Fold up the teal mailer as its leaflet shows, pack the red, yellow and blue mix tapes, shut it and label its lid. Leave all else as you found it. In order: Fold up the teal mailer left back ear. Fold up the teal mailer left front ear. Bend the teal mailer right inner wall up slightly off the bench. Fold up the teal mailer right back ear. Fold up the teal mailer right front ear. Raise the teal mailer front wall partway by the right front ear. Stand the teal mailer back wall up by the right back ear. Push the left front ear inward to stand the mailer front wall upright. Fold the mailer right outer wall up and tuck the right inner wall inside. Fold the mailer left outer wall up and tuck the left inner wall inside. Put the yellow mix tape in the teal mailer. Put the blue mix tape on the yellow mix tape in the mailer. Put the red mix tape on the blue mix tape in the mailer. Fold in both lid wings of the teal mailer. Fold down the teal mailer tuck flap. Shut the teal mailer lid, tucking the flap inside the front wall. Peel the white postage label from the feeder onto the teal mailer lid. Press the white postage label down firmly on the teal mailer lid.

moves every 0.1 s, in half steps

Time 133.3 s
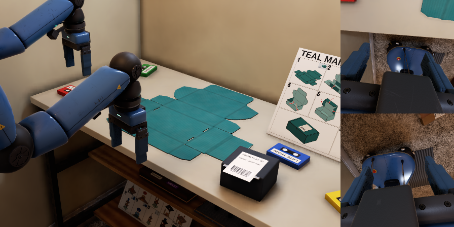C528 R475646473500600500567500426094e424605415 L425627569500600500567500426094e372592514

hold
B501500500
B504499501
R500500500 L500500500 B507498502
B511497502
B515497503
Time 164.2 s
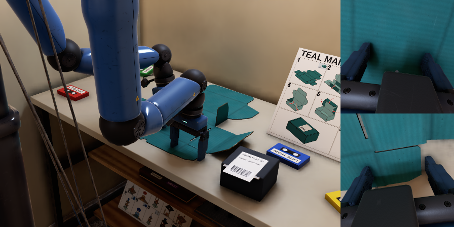C528 R515671515497600503576504435094e476609446 L505670561519597483434500425093e425601533

R490498514
R497496509
R497490509
R495484509
R496480511
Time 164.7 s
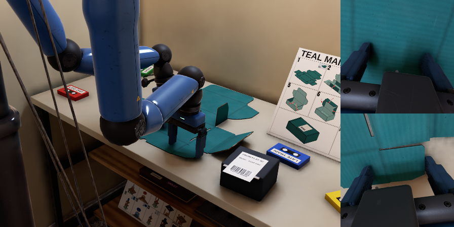C528 R514669515497600502576504435094e476609446 L505670561519597483433500425094e425601533

R494478511
R490476514
R487474517
R483474521
R482474524
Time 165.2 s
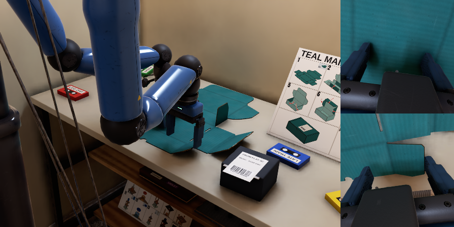C528 R512661517498600502576503435094e476608447 L505670561519597483433500425094e425601533

R478478526
R481482522505498505500
R506490499518498507500
R532500472532498509500
R540516460536498508500
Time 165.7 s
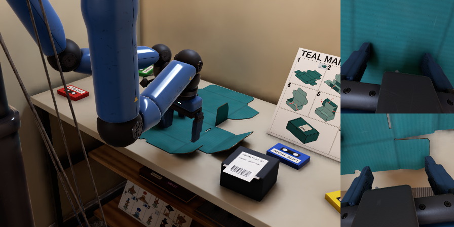C528 R512657517495599514576513436094e473609442 L505670561519597483433500425094e425601533

R535532467536496506500
R516542485534496506500
R496542501527496505500
R484526515514498501500
R478506524
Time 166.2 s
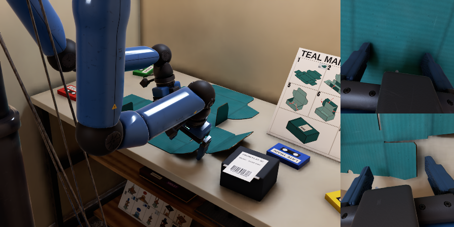C528 R514665513489591539577533445094e465608434 L505670561519597483433500425094e425601533

R480480526500500500500
R484460525
R477456531
R469462534
R463474533
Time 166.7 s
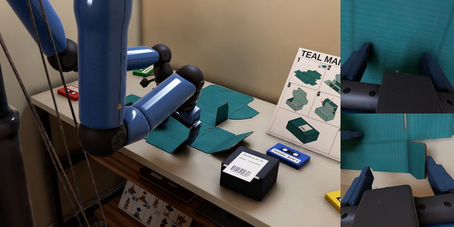C528 R507656520490591539577532445094e467608433 L505670561519597483433500425094e425601533

R461484533
R462494535
R462504537
R466516535
R469526532
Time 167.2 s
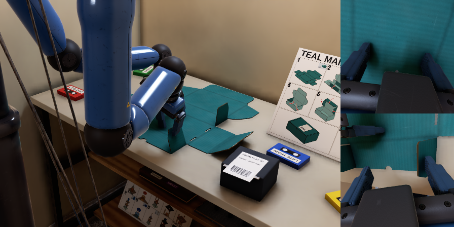C528 R495655529490591539577532445094e470608434 L505670561519597483433500425094e425601533

R474532527
R480536522
R488536514
R495532507
R498518502
